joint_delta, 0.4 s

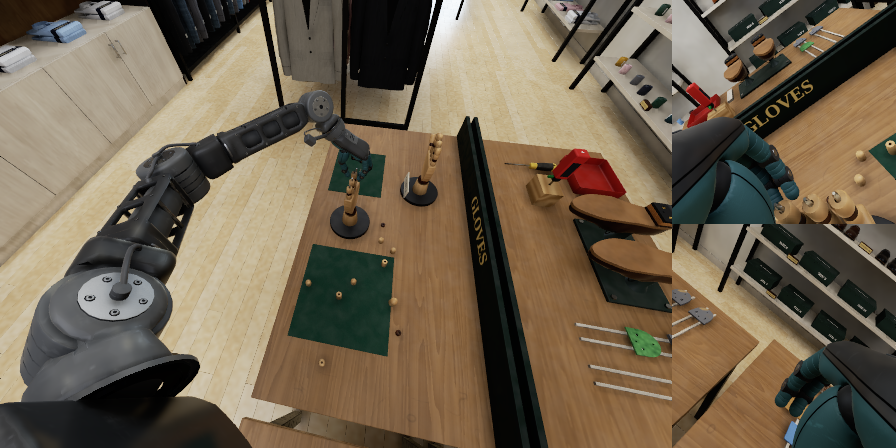R joints 36 106 -28 131 -110 78 -103, 422 -458 1123, 0 1 -100, 76 -65 0, 56, tips 15 11 124, 24 82 125, 6 82 125, -10 41 66. L joints 43 67 -37 79 101 -68 -49, 572 456 983, 2 -3 -100, -67 74 -4, 21, tips 15 -27 124, 24 -63 125, 6 -63 125, -10 -42 56. Torso joints 369. Base. Head 53 56. Camera 203 57 1521, 34 45 -83, 80 -60 0

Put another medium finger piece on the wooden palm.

R500499500500500500500501t500500500r500500500 L511502503503499488508506t500502500i500494500m500495500r500502508
